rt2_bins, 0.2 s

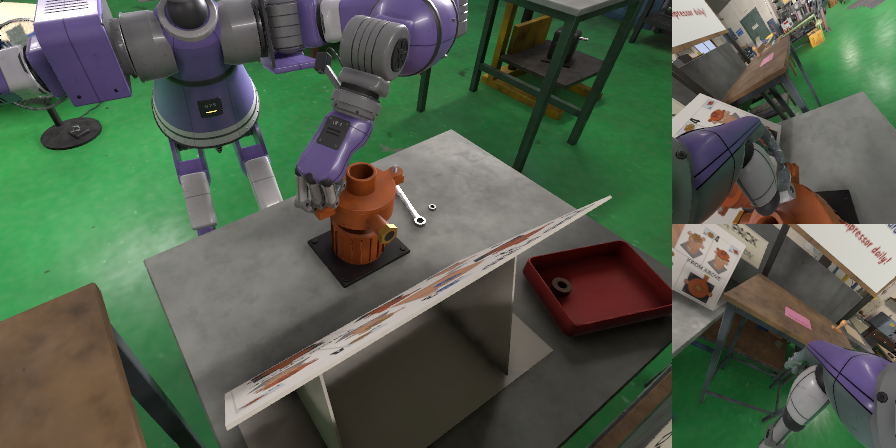R 420 -434 217, 0 0 -100, 100 0 0, 96, tips 15 -12 123, 21 106 124, 4 106 125, -13 107 122. L 538 102 142, 0 0 -100, -56 83 0, 2, tips 18 -34 106, 18 -58 108, 6 -44 63, -10 -42 56. Base. Camera 959 -34 550, -66 24 -71, 36 93 -2

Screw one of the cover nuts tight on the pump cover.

0 128 128 128 128 128 128 0 128 128 128 128 128 128 128 128 128 128 128 128 128 128 128 128 127 127 255 128 128 128 128 128 128 128 128 128 128 128 128 128 128 128
